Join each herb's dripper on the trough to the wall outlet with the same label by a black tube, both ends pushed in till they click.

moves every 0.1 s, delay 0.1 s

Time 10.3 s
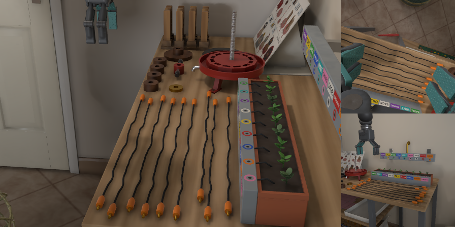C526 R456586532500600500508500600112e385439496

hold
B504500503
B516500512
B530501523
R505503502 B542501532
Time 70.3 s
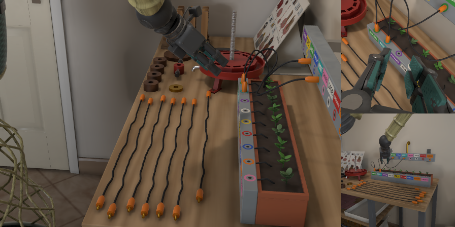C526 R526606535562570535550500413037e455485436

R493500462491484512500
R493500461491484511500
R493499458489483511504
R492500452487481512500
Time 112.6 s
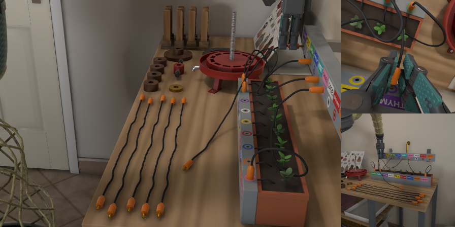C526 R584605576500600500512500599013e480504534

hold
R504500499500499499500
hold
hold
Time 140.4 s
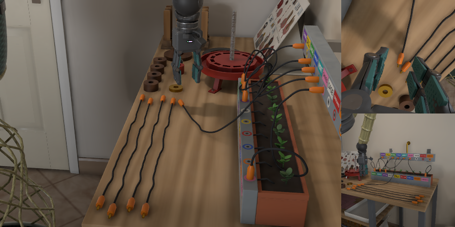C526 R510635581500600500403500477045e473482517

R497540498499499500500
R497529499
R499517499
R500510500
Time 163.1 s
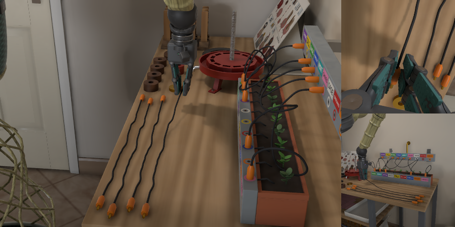C526 R509639579500600501403500525013e479493503

R533446485500515500500e488478475
R536448484499516500500e489481478
R540453481499518500500e491486483
R544459479499520500500e493490487
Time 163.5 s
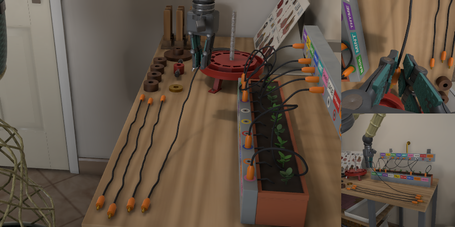C526 R523615572500600501411500546013e474483492

R550465476500523500500e496496491
R553473474500524500500e500502495
R554482472499525499500e504508499
R554488469499526499500
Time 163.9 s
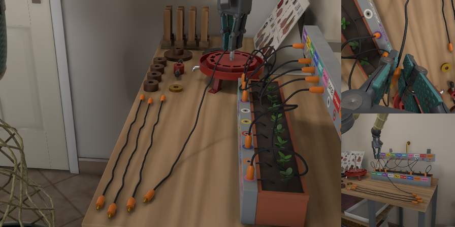C526 R544600562499600501431499572013e472481487

R547492460500525499500
R537493450500524499500
R522496441499521499500e497501475
R509498436499518500500
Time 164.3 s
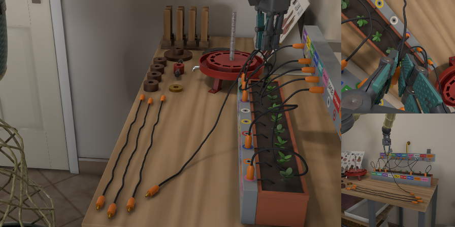C526 R564595545500600501463499593013e474485484

R500501435500514500500
R495501436500512500500e486493461
R492501436499512500500e485494461
R492501436499512500500e484495463
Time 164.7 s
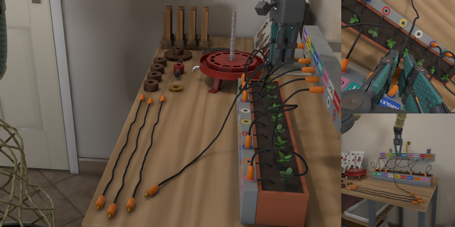C526 R566595517500600501485499599013e470483469

R495503436500512500500e486499466
R498507439500512500500e489503470
R506514454499510500500e499511482
R513520471499507500500
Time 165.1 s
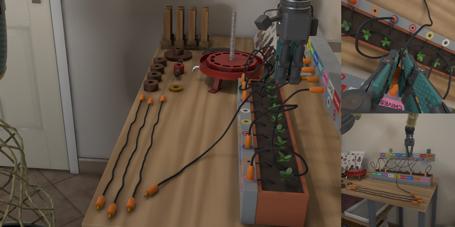C526 R564597489500600501503499600013e464483453

R514519486499504500500
R511513495499502500500
R506505499
hold
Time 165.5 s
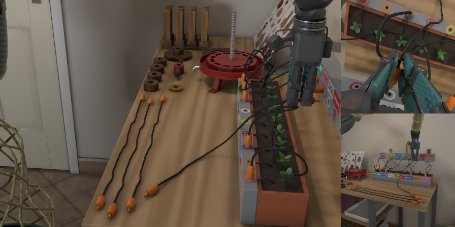C526 R569605480500600500511500599013e467489452

hold
hold
hold
hold
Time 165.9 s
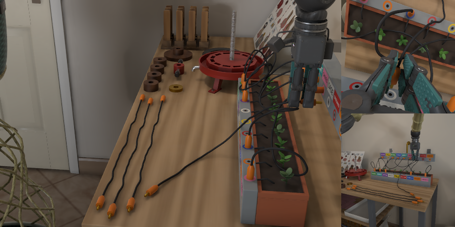C526 R570605480500600500511500599013e468490452

hold
R499499501
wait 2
R505499501500501500500
R510498502
R510499502
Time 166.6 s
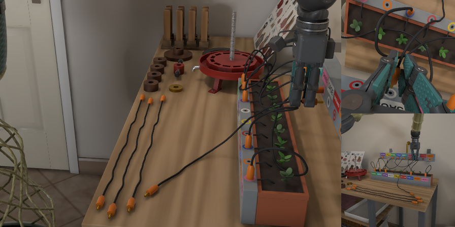C526 R571605480500600500512500599013e468490453

R507500500
R505500499
R506499500
hold
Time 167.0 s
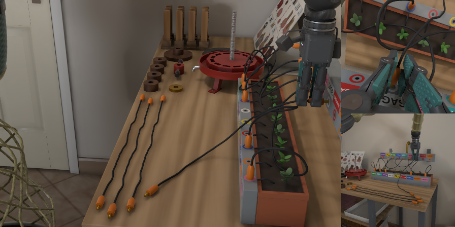C526 R574605480500600500512500599013e470492455

hold
hold
R501499500
hold
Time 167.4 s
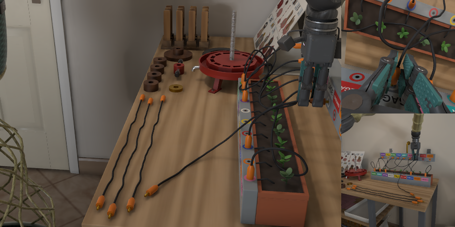C526 R575605480500600500512500599013e470493455

hold
R505499500
R509499500
R512500499
R514500499
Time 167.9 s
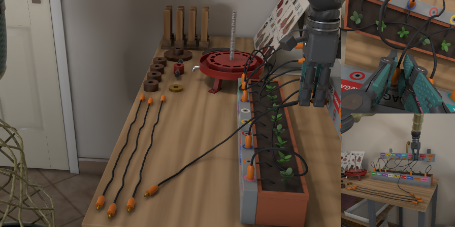C526 R576605480499600500512500599013e471494456

R513500499
R513500499
hold
R511500499
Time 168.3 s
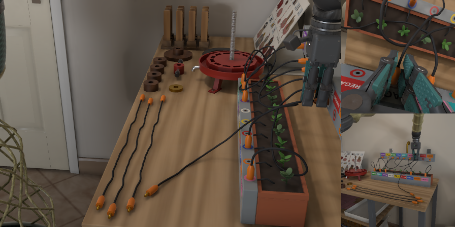C526 R577605480497600500511500599013e473496457

R507500499
R502500501
R501500500
hold
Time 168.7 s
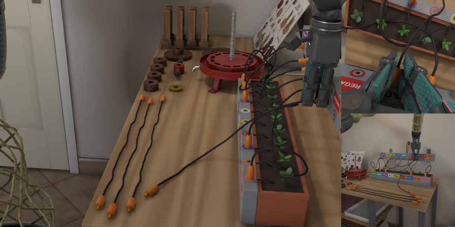C526 R577605480498600500512500599013e472495457

hold
R500500501500500500500
hold
hold
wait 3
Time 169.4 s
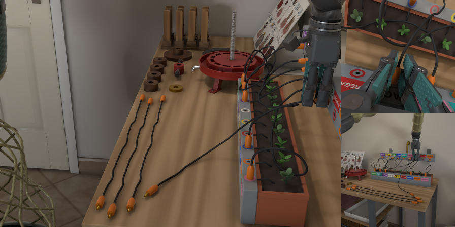C526 R577605480499600500512500599013e472495457

hold
hold
R499499500500500500513
hold
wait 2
